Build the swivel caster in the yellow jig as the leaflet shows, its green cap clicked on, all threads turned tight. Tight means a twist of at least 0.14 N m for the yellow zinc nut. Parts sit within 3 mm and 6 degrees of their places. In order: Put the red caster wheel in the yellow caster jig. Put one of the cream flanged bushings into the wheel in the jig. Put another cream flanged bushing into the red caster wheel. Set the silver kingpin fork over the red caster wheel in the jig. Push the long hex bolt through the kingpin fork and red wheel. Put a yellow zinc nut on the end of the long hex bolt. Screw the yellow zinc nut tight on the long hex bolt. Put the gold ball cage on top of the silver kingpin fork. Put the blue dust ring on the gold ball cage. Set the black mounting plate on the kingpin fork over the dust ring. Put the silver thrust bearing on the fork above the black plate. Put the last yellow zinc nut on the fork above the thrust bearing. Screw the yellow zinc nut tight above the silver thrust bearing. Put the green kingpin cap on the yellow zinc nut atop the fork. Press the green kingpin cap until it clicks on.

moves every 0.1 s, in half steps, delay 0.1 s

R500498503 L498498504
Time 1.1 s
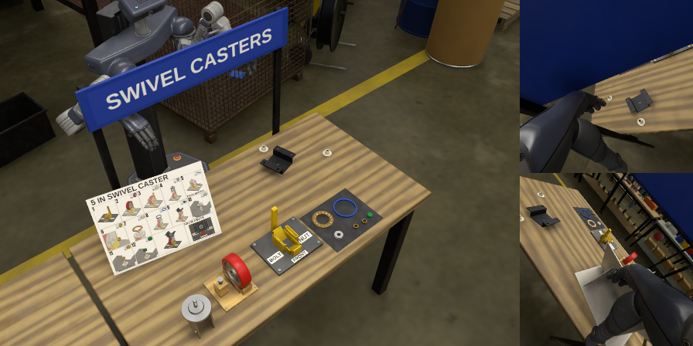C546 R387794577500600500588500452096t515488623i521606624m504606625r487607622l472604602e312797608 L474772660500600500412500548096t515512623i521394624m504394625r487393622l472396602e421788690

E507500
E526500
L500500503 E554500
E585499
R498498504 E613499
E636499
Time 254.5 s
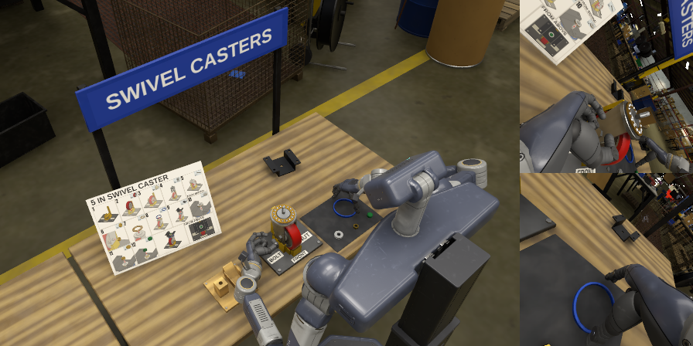C546 R581862555500600500431500572096t515488623i524602625m506607626r490540566l478539559e674789523 L506838496578500563560473425016t517475606i517431608m506456574r490460566l479461560e511835372

hold
hold
R498498499
R498496499
hold
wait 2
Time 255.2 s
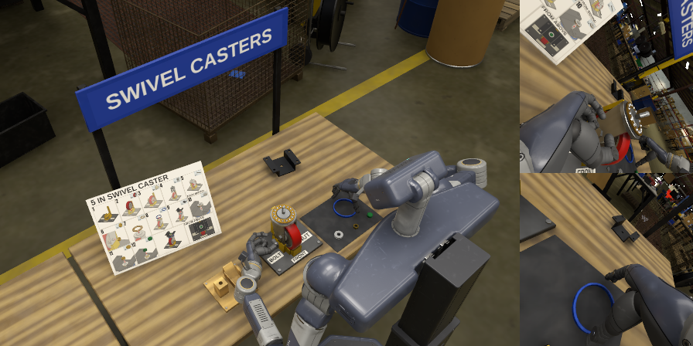C546 R580862555500600500431501572096t515488623i524602625m506607626r490540566l478539559e673789523 L506838496578500563560473425016t517475606i517431608m506456574r490460566l479461560e511835372

R501512498502500501500
R501526498
R502528497
R502522497
R500514497
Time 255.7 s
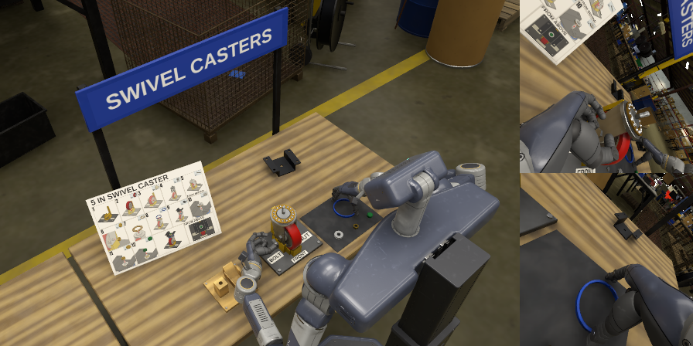C546 R580867555500600500431500572096t515488623i524602625m506607626r490540566l478539559e673794521 L506838496578500563560473425016t517475606i517431608m506456574r490460566l479461560e511835372

hold
hold
Rt500504501i500498500m500496500
Rt500505501i500497500m500495500
Ri500498500
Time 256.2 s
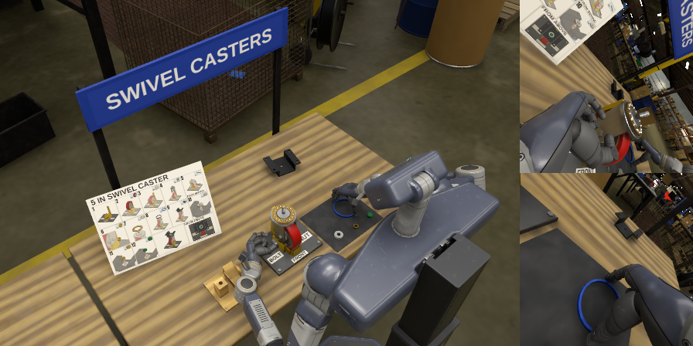C546 R580868555500600501431499572096t515490624i523599626m506605625r490540566l478539559e673795521 L506838496578500563560473425016t517475606i517431608m506456574r490460566l479461560e511835372

R502500497i500505499m500494501
Rm500494501
hold
Rm500495500
hold
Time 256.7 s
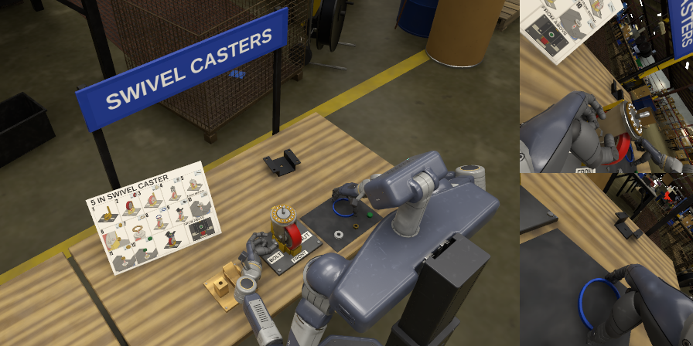C546 R580868555500600501431499572095t515492624i523602626m506602625r490540566l478539559e673795521 L506838496578500563560473425016t517475606i517431608m506456574r490460566l479461560e511835372

Rm500495500
Rm500494500
hold
Rm500494500
Rt500505501i500501500m500498501
Rt500511502i500498501m500495501r500500499l501500499
Rt500517502i500495501m500492501r500500497l501500497
Rt500516502i500494501m500491500
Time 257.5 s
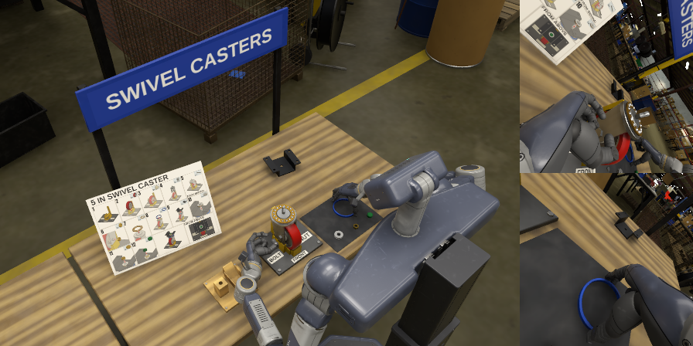C546 R580867555500600501431499572091t516494624i523601626m506600625r490540565l479539559e673795521 L506838496578500563560473425016t517475606i517431608m506456574r490460566l479461560e511835372

R500498500m500490500r500500497
R500488500r500500497l501500498
R501474498t500516502l501501498
R501466498i500497501r500500497l500501498e503474507
R501466498e501470508
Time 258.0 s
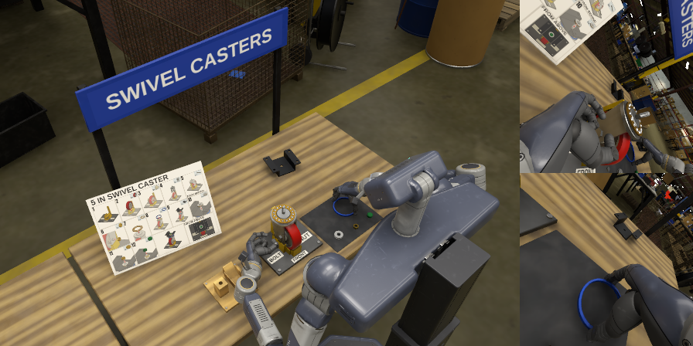C546 R580864555500600500431500572090t515494624i524599626m506598625r490540561l479540555e674791522 L506838496578500563560473425016t517475606i517431608m506456574r490460566l479461560e511835372

R500476497r500501497l500500498
hold
Rm500491501r500501498l500501498
hold
R498496499r499501499l500501499
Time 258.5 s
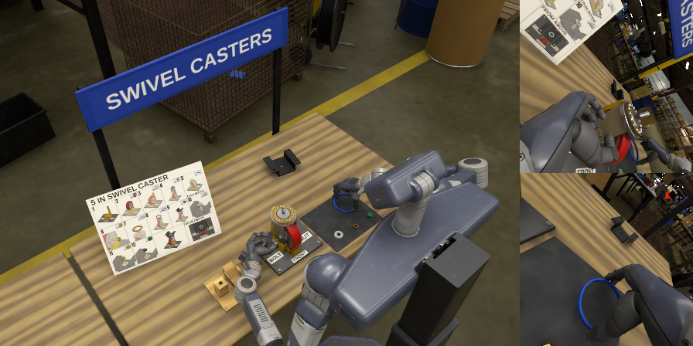C546 R580860555500600500431500572090t515495624i524600626m506599625r490541557l479541552e674788523 L506838496578500563560473425016t517475606i517431608m506456574r490460566l479461560e511835372

R495474497
R493446493
R490418490r500501499e498444513
R485398490499498502500e498426513
R482390487e492420511 Le497500500
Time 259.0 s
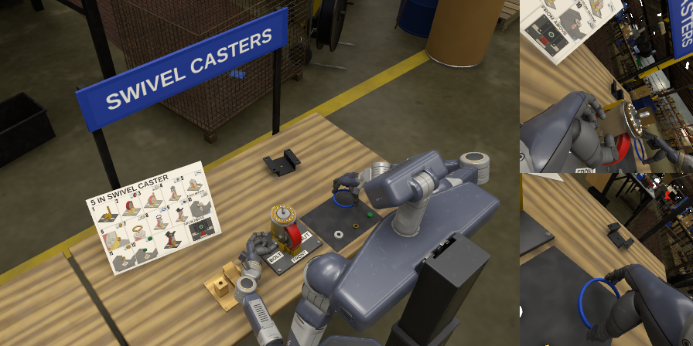C546 R578846554500600500431499572090t515495624i524600626m506599625r490542556l478541551e674777525 L506837496578500563560473425016t517475606i517431608m506456574r490460566l479461560e512835372

R479388485500498500500e487424511
R467392477500496500500e477432515
R455402470500494500500e465436522
R436420459500492500500e442462540
R420440451500490500500e421496557
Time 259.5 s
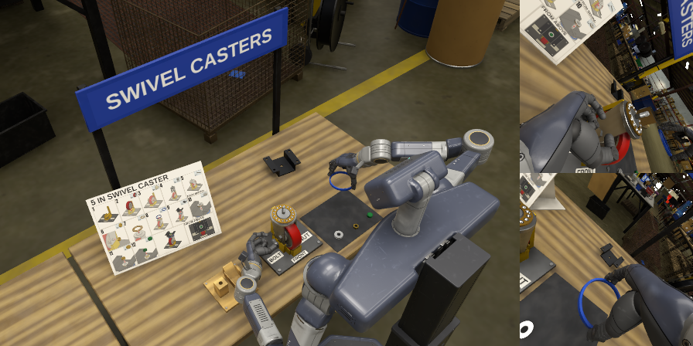C546 R569818548499600501428499569090t515495624i524600626m506599625r490542556l478541551e665760531 L506838496578500563560473425016t517475606i517431608m506456574r490460566l479461560e511835372

R410466444500490500500e404524567
R405486440500488500500e388518561
R403494439500488500500
R403498439500488500500
R403500436500488500500e376490523
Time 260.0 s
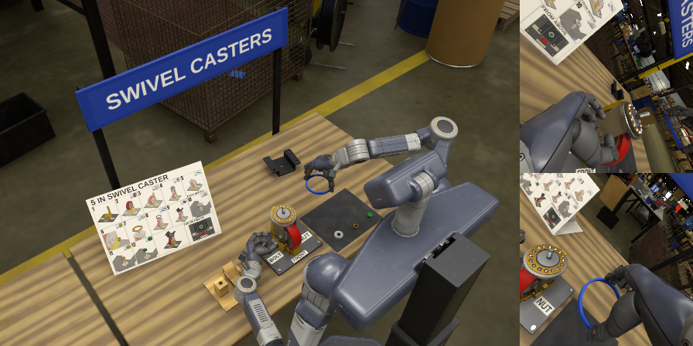C546 R543811533500600500421500561090t515495624i524600626m506599625r490542556l478541551e635761546 L505838496578500563560473425016t517475606i517431608m506456574r490460566l479461560e511835372

R403500436500488500500e377490511
R406504439500490500500e384494501
R414512444499490502500e397504493
R445532464500492503500
R477548484
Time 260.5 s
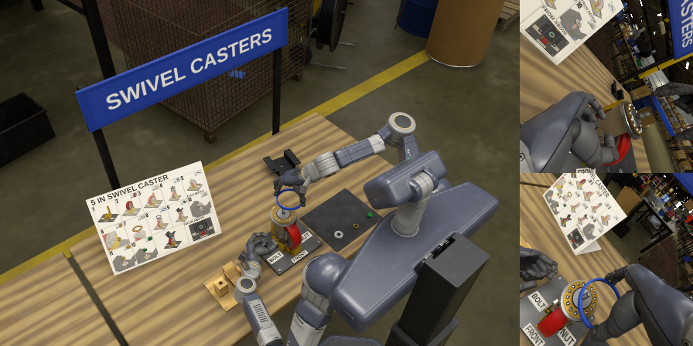C546 R517813517500600500415501553090t515495624i524600626m506599625r490542556l478541551e606761546 L505838496578500563560473425016t517475606i517431608m506456574r490460566l479461560e511834372

R496550495
R502544497
R504526498
hold
hold
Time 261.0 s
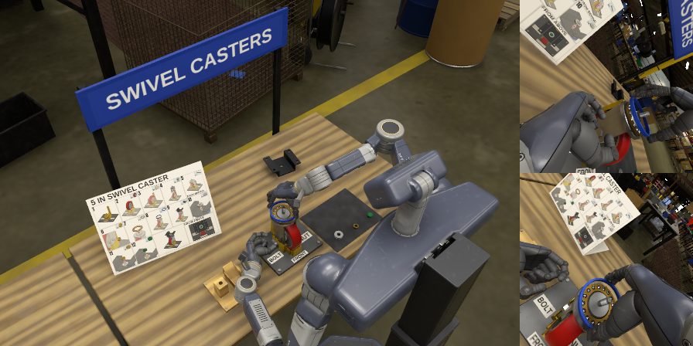C546 R516824516500600500415500552090t515495624i524600626m506599625r490542556l478541551e604767546 L505838496578500563560473425016t517475606i517431608m506456574r490460566l479461560e511834372

hold
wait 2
R503500500
R504500501
hold
hold
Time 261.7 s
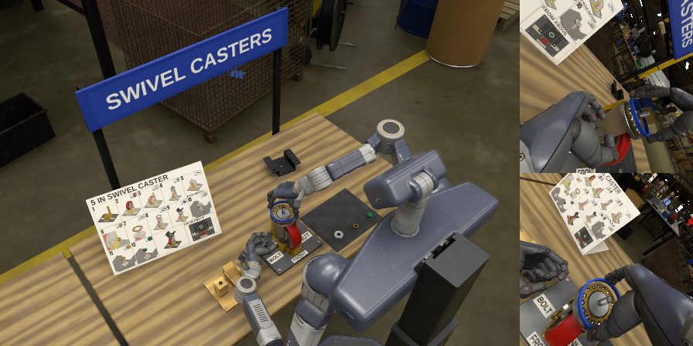C546 R516824516500600500415500552090t515495624i524600626m506599625r490542556l478541551e605767546 L505838496578500563560473425016t517475606i517431608m506456574r490460566l479461560e511834372

hold
R502506497501500498500e494496498
R501514496e490500497
R501516496e496504499
R503514500t500512502i499497501m501493500e500504500
R503506500t500504501i500499500m500498500e502504501
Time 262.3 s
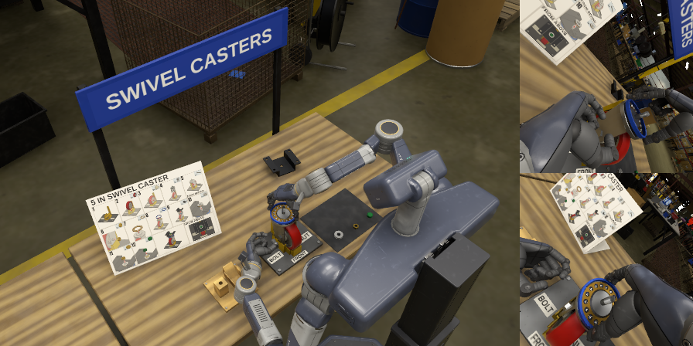C546 R516827515501600500415500552090t515495624i524600626m506599625r490542556l478541551e604767546 L505838496578500563560473425016t517475606i517431608m506456574r490460566l479461560e511835372

Rt500499500i500501500m500501500e502504501
Rt500498500i500502499m500502500
R503500500500500497500t500498499m500504500
Rt500497499m500505500
hold
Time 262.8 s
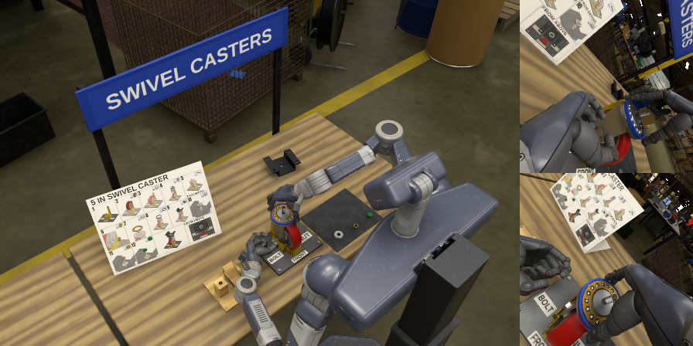C546 R516828516501600500415501552095t515492624i524600626m506602625r490542556l478541551e603768546 L505838496578500563560473425016t517475606i517431608m506456574r490460566l479461560e511835372

Rm500502500
Ri500503499
hold
Ri500504499
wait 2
Rt500498500m500501500r500499502l500499502
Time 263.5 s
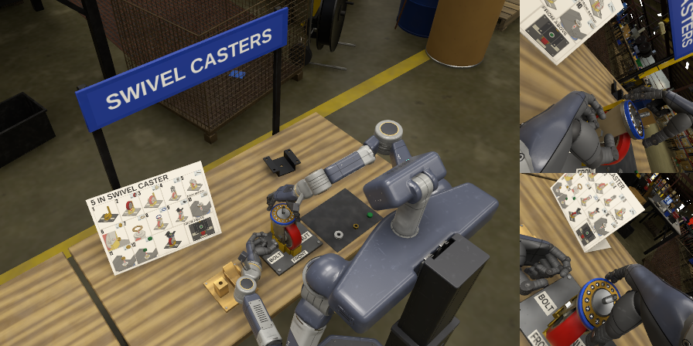C546 R516828516501600500415501552096t515489623i524604625m506605625r490542556l478541551e603768546 L505838496578500563560473425016t517475606i517431608m506456574r490460566l479461560e511835372

Ri500501500r500499504l501497503
Ri500501500r500499503l500498505
Ri500502499r500499506l500499503
Rl500500502
Rr500499504l501500502
Rr500500502
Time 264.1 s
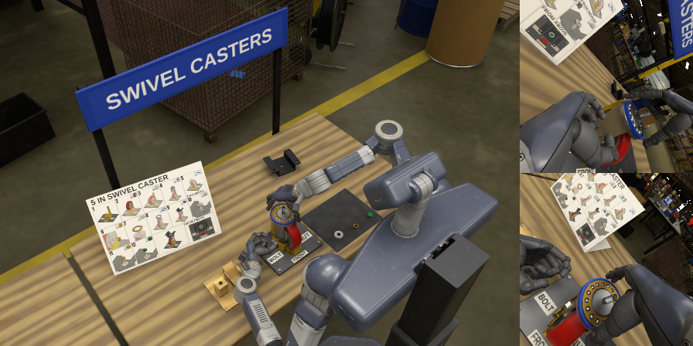C546 R516828516501600500415501552096t515488623i524605624m506606625r490540563l478539556e603768546 L505838496578500563560473425016t517475606i517431608m506456574r490460566l479461560e511835372

Rr500500502l501500502
Rl500500502
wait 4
Lt500500501i499499502m500500501
Lt501506509i499492510m499499512
Lt502519517i501478517m498490532
Lt499531516i503469514m499461547
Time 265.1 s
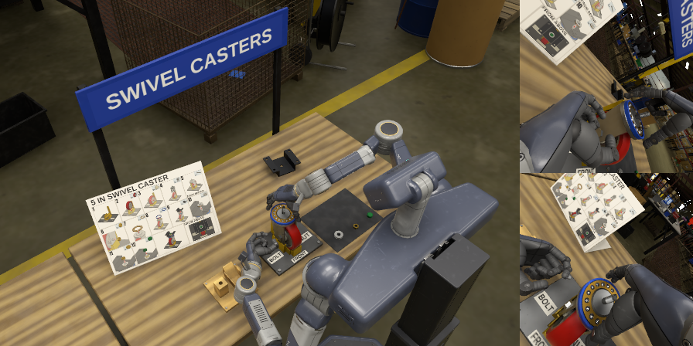C546 R516828516501600500415501552096t515488623i524606624m506606625r490540566l478539559e603768546 L505838496578500563560473425027t518481615i516422619m506456588r490460566l479461560e511835372

Lt498530508i505476506m501441538
Li506489500m502455519
Lt498508498i505495499m502474502
Lm500488499
Li501496499
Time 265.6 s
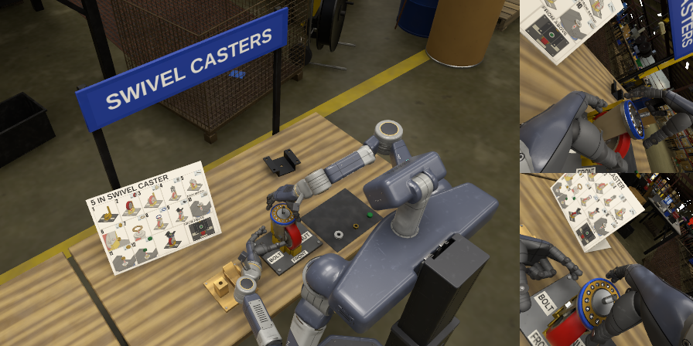C546 R516828516501600500415501552096t515488623i524606624m506606625r490540566l478539559e603768546 L505838496578500563560473425096t516511623i524397625m506398625r490460566l479461560e511835372

hold
Lm500499500
hold
hold
R501496498 L502498497499502502500
R501476498 L498490486495504514500
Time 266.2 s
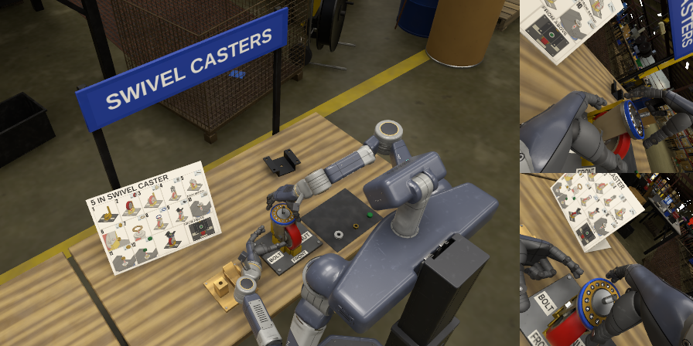C546 R516828516501600500415501552096t515488623i524606624m506606625r490540566l478539559e603768546 L505838496578500562560473425096t515512623i524394624m506394625r490460566l479461560e510835372

R504454501 L492480473489506526500
R528446505 L487470459483510537500
R555450509500502500500e559468507 L486462451481514548500
R581466513e583476507 L486456446476516554500
R601484517499504502500e605492503 L486456446475516556500
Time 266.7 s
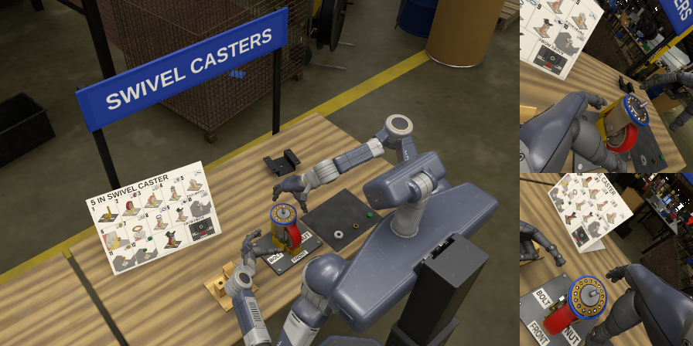C546 R526816518501600500415501553096t515488623i524606624m506606625r490540566l478539559e615761547 L501831484576540550560483422096t515512623i524394624m506394625r490460566l479461560e496816362

R609492519e621502495 L486458446475516556500
R609494519500504500500e624504485 L489460446476516554500
R608494517e628506471 L489460446476518554500
R608494517500504500500e633512454 L489460446475518556500
R607494519e635518437 L489462446477516557500
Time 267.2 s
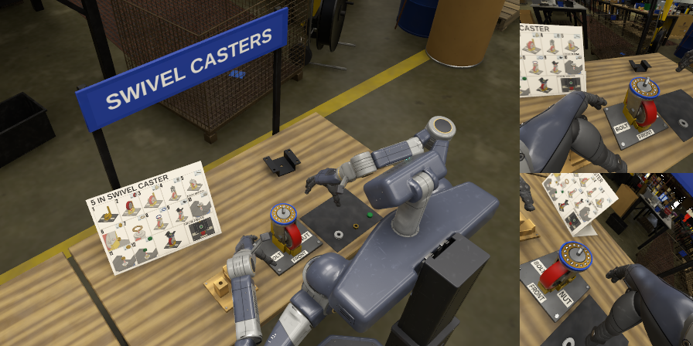C546 R556814523500600500417500556096t515488623i524606624m506606625r490540566l478539559e651763540 L496821468548584525553495415096t515512623i524394624m506394625r490460566l479461560e486788355

R607492519498504499500 L492462445476516554500
R602494518 L491466447477516550500
R593494517500504500500 L492470453479514547500
R571494514 L494478464483512537500
R549498507e546514435 L496484475489508526500
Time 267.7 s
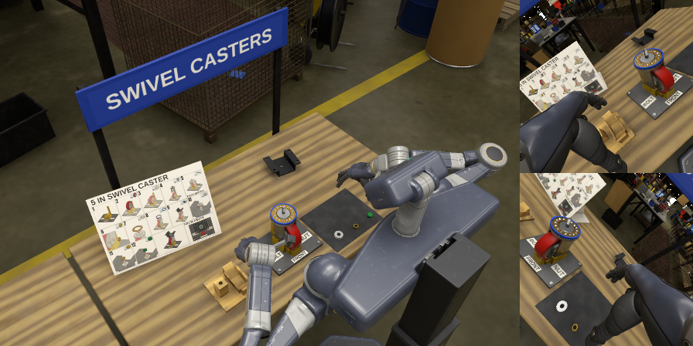C546 R582812527499600500419499559096t515488623i524606624m506606625r490540566l478539559e682772515 L492813454506600502542500409096t515512623i524394624m506394625r490460566l479461560e487769352

R524500505e521500466 L495492487494504513500
Re506498492
R500498500
hold
hold
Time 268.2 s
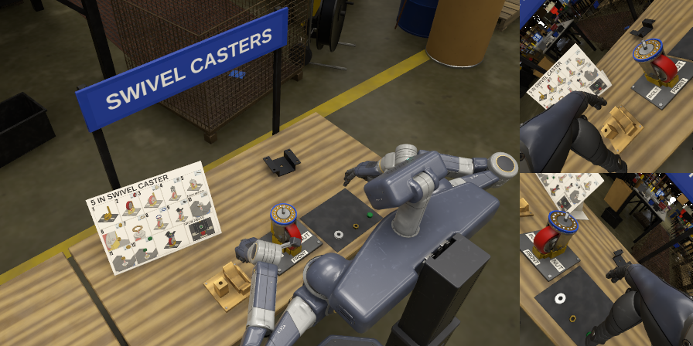C546 R585812528500600500419500558096t515488623i524606624m506606625r490540566l478539559e684772511 L491812453500600499541500409096t515512623i524394624m506394625r490460566l479461560e488767351

B503498500
B513493500
L502500501 B525487500
B536482500
B545477499
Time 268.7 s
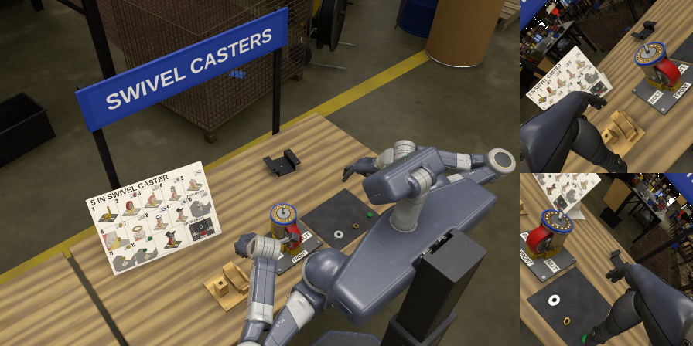C546 R583812538500600501419499559096t515488623i524606624m506606625r490540566l478539559e682772522 L490812462500600500541500409096t515512623i524394624m506394625r490460566l479461560e485767362

B551474499
B553472500
B552473500
B548475499
R503498495 B541479499
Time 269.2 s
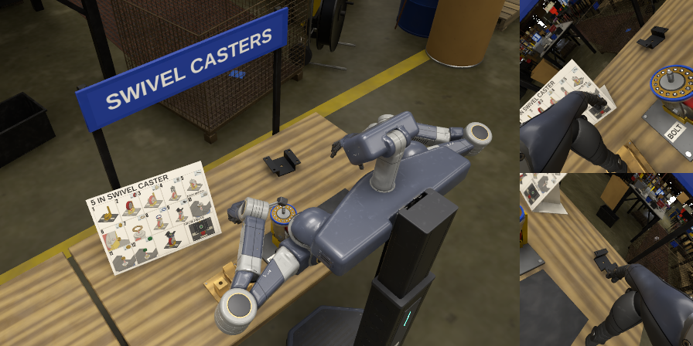C546 R576812574500600500419500559096t515488623i524606624m506606625r490540566l478539559e676772553 L482812498500600499540499408096t515512623i524394624m506394625r490460566l479461560e479767394

B532483500
B522489500
B510495500
hold
hold
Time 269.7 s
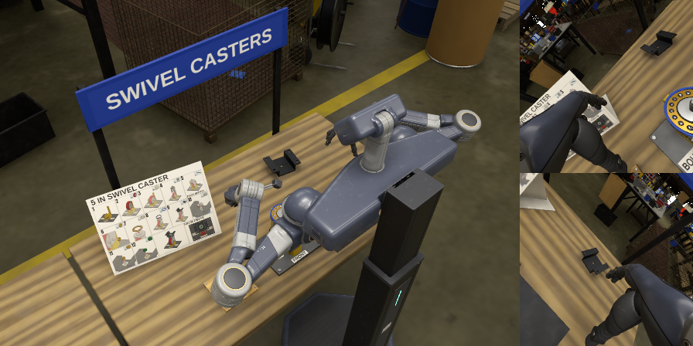C546 R574812582500600500419500559096t515488623i524606624m506606625r490540566l478539559e674772563 L481812507500600499540499408096t515512623i524394624m506394625r490460566l479461560e477767405

hold
hold
L498502506500500500500
hold
L502498497
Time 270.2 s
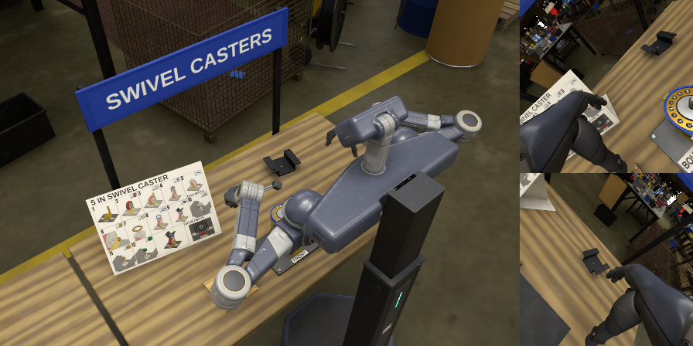C546 R574812582500600500419500559096t515488623i524606624m506606625r490540566l478539559e674772564 L480813507500600500540500408096t515512623i524394624m506394625r490460566l479461560e477767405

hold
hold
hold
hold
hold
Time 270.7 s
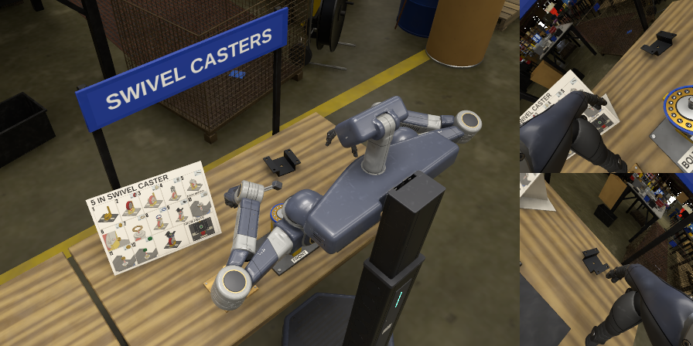C546 R574812582500600500419500559096t515488623i524606624m506606625r490540566l478539559e674772564 L481812506500600500540500408096t515512623i524394624m506394625r490460566l479461560e477767405

hold
hold
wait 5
R485512514504488501500t500504501i500492501m500496500 L509508521502510501500t500491501i500507501m500505500
R467528530506474502500t500512501i500483501m500488500 L517518549502522504500t500483501i500515501m500513500
R449542548508462503500t500511501m500488500 L523526575504534505500i500514501
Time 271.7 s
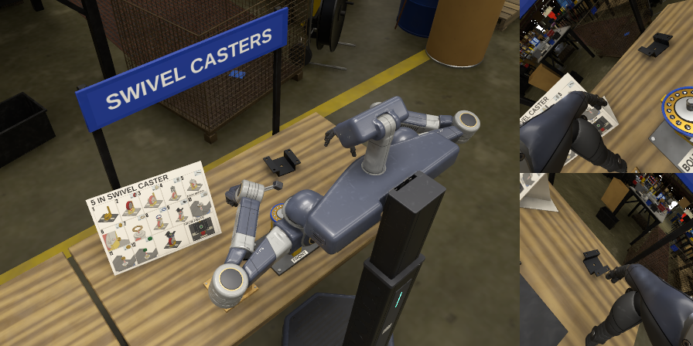C546 R571815585499600502414498551092t515492624i524597625m506602625r490540566l478539559e672775567 L482814511499600501533501406088t515504624i524402626m506399625r490460566l479461560e471768410

R437552561512452504500t500513500i500487500m500488500e460544550 L528532593505542506500t500487500i500512500m500512500
R432558565515448503500t500512500i500487500m500488500e450546553 L532536601507546507500t500486500i500511500m500512500
R432560565517446504500t500513500i500489500m500488500e444546551 L535536600507548507500t500492500i500511500m500512500
R432560565515446506500t500512500i500495500m500488500 L536536599507548507500t500493500i500505500m500512500
R431558567515446506500t500505500i500497500m500495500 L533536599509548509500t500497500i500505500m500505500e470526606
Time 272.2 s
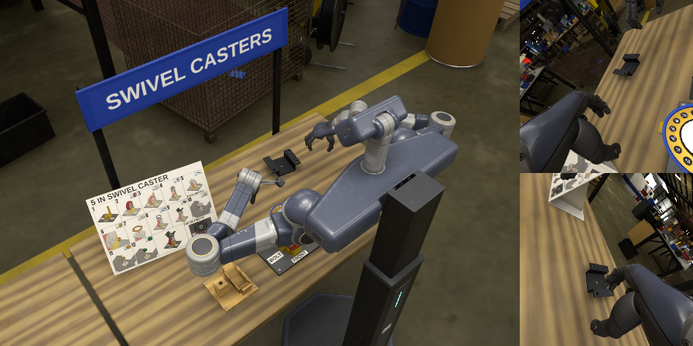C546 R552831603493599512400492503054t515512624i524579625m506582625r490540566l478539559e657788582 L491824539494600507489506401052t515486624i524419626m506418625r490460566l479461560e455775439

R431558567517446504500t500503500m500495500 L532538601509548509500m500504500e480526605
R434558566515448503500t500499500i500499500m500499500 L532536601507546507500t500497500m500501500l500500499e489524607
R439560560514452505500t500505500i500497500m500496499r500500499l501500499 L532536601507546507500t500499500m500502500l501500500
R447562551512460504500t500502500i500499500m500499500r500500501l501500500 L532536601508548506500t500496500i500503500m500502500
R466556535508476503500t500507499i500497500m500496499r500500499l500500499 L532536601508548506500t500501500i500501500m500501500
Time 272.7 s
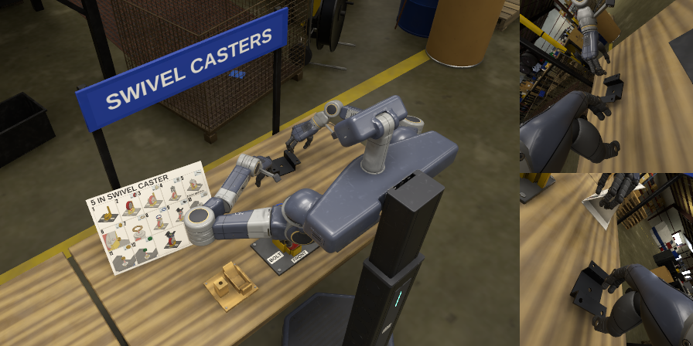C546 R534849621482597518410491458045t515516624i524576625m506577625r490540565l479539559e634800592 L499835568493598516446509416045t515483624i524423626m506422625r490460566l479461559e453782470

R483544517504490501500t499500500i500501500m500501500r500500501l500500501 L532534601510548507500t500501500
R495522507t500499500 L532534601509548509500i500499500
R500504500502500501500 L530536599507546507500e553540608
R501498498 L526542592508540506500e561534601
L521546578507534505500
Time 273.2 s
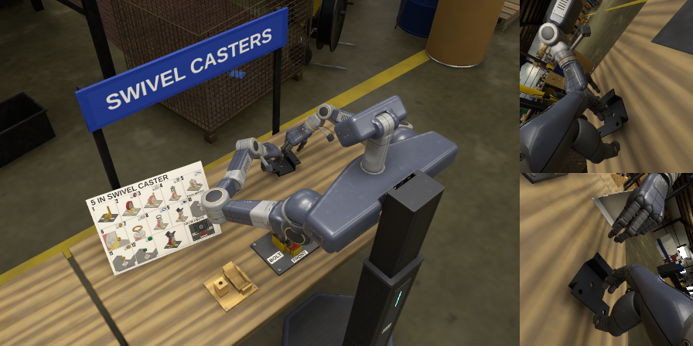C546 R531855624481596519412491453046t515517624i524577625m506578625r490540566l479539560e630804592 L508846596495597524415509448045t515484624i524423626m506423625r490460566l479461560e465794499

L512546552505522503500
L503540527503510502500
L497522508
hold
L500498497
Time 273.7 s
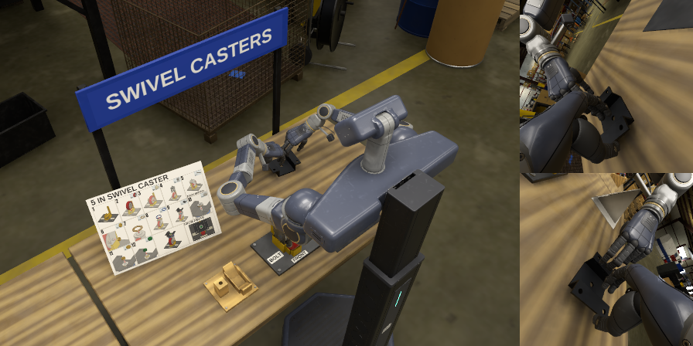C546 R531855624481596519412491453046t515517624i524577625m506578625r490540566l479539560e630804592 L509855604496596527410508457045t515484624i524423626m506423625r490460566l479461560e474799507

hold
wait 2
R498498496 L498498496
L498496496
R498498496
hold
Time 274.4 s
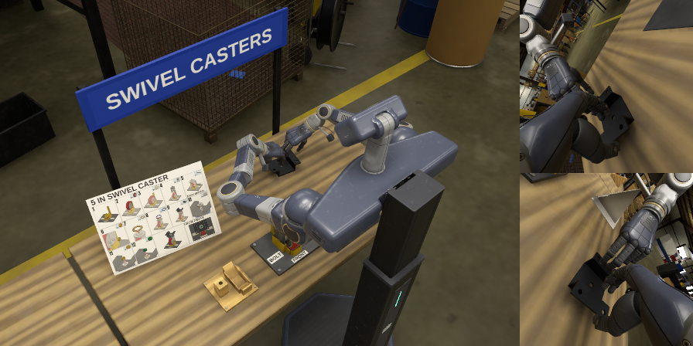C546 R531855624481596519412491453046t515517624i524577625m506578625r490540566l479539560e630804592 L509855604496596527410508457045t515484624i524423626m506423625r490460566l479461560e473799507

hold
hold
R498512503e490500503 L498512503
R494526508e484506501 L499526509
R494528508502500501500 L499530509
R495522504 L498524506
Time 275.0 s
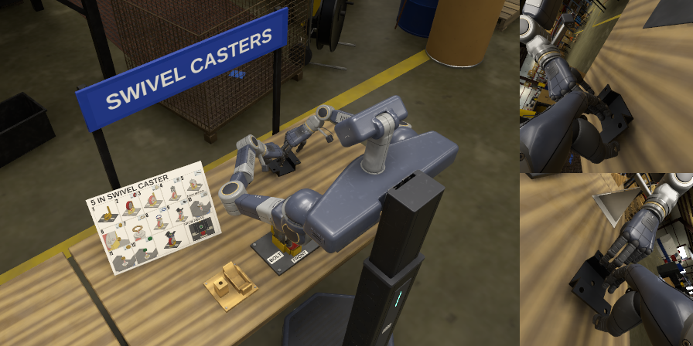C546 R530859625481596519412491453046t515517624i524577625m506578625r490540566l479539560e628805592 L509859606496596527410508457046t515484624i524423626m506423625r490460566l479461560e476801509

R497512500 L500512500
hold
hold
hold
Rt500505500i500495500m500496500 Lt500495500i500505500m500505500
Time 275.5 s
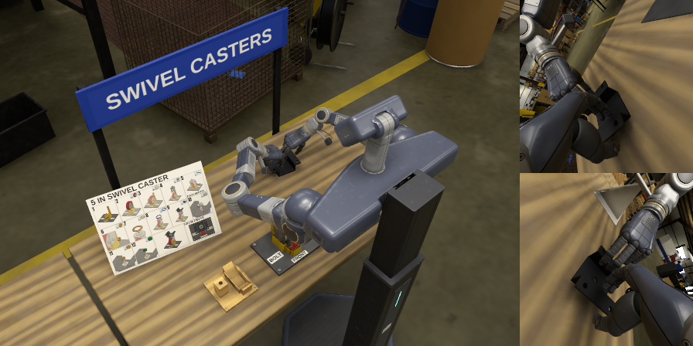C546 R530861626480596519412491453046t515517624i524577625m506578625r490540566l479539560e627806592 L509861607496596527410508457045t515484624i524423626m506423625r490460566l479461560e477802509

hold
Rm500496500 Lt500495500i500506500
Rt500504500i500496500m500496500 Lt500496500i500506500m500505500
Rt500504500i500496500m500496500 Lt500496500i500506500m501505500
Ri500496500m500496500 Li500503500
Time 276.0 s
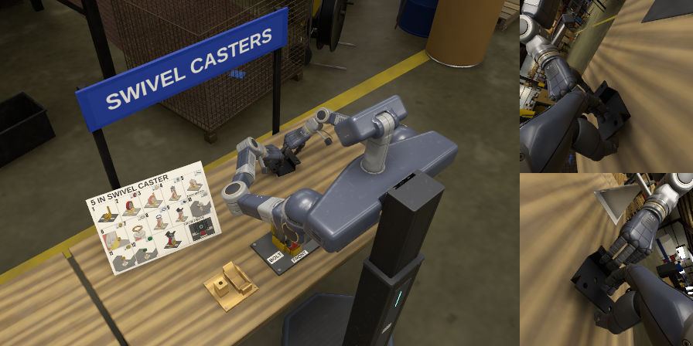C546 R530861626480596519412491453033t515523624i524570625m506571625r490540566l479539560e627806592 L509861607496596527410508457032t515477624i524430626m506430625r490460566l479461560e477802509

Rt500504500i500496500m500496500 Lt500496500i500500499m500499500
Rt500504500i500501500m500496500 Lt500496500m500499500
Rt500504500i500501500m500501500 Lt500496500
Rt500507498i499496499m500497499r500500499l500500499 Li500503499m500503499
Rt501516495i499490498m500493497r500500497l500500497 Lt501489497i499508499m500507498r500500498l500500498
Rt502523493i499487497m500488496l501500497 Lt502481494i498512498m499511496r500500497
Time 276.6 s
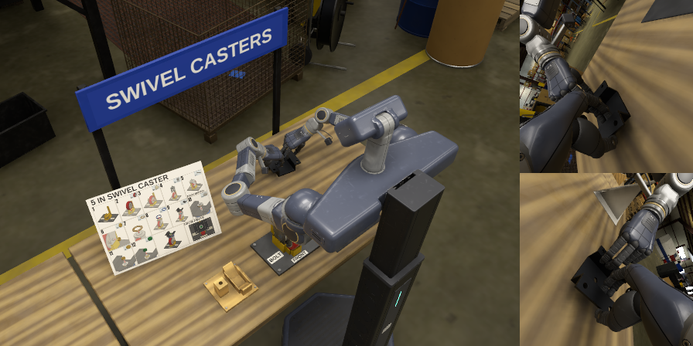C546 R530861626480596519412491453027t515527624i523569625m506569625r490540565l478539559e627806592 L509861607496596527410508457027t515473624i524430625m506430625r490460566l479461559e477802509

R498494496r500500497 L500494497t502477492i498513497m499512496l500500497
R500486497t502522493i499487497r500500497l501501497 L500486497i498513497m499512496r500500497
R500476497r500500497 L501474498r500500497l501500498
R501462496m499489496r500500497 L501462498503500500500m500512496l501499498
R501458496r500500497l500500498 L501460496t502477492r500500497l501499498
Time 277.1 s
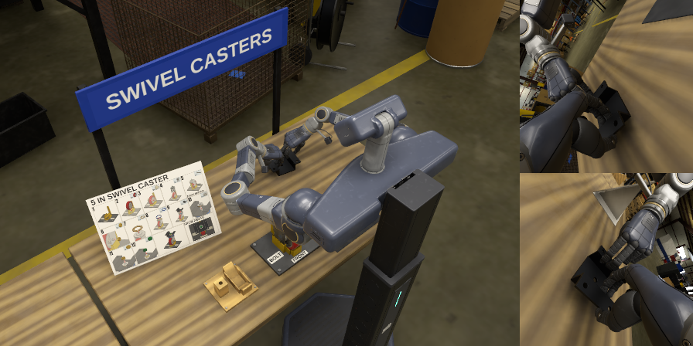C546 R529858626480596519412491453026t516527624i524568626m506568625r490540561l479540555e628805592 L509858607496596526410508457025t515472624i523432625m506432625r490460561l479461556e476800509

R501464496 L501462496e492478501
R501472496r500501497l500501498 L501470496r500499497l500500498
hold
Lr500499498l500500498
Rt501523492m500491497r499501499l500501499
